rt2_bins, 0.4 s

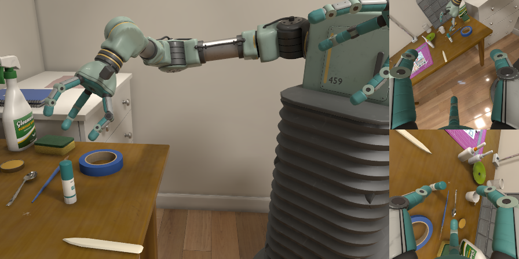R 672 -345 166, 69 13 -71, 51 -79 35, 97, tips 0 -57 146, 49 28 147, -50 29 147. L 392 78 340, 48 -68 -55, -80 -60 4, 142, tips 0 82 147, 71 -41 147, -71 -41 147. Camera 925 334 417, -63 -69 -36, -74 67 1

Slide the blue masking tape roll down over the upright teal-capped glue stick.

0 115 114 121 128 128 122 0 128 112 128 142 136 128 114 136 128 128 128 128 128 128 128 0 128 128 128 128 128 128 128 128 128
